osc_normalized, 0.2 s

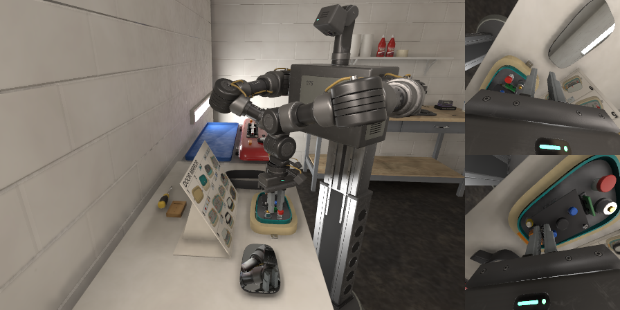R 275 -63 88, 0 0 -100, 85 53 0, 8. L 450 120 159, 1 0 -100, 99 -12 1, 23. Base. Camera 987 677 625, -52 -78 -35, -83 55 0

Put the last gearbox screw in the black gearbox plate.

[-0.004, 0.003, -0.020, 0.000, 0.000, 0.000, 1.00, 0.000, 0.000, 0.000, 0.000, 0.000, 0.000, 0.59, 0.000, 0.000, 0.000]
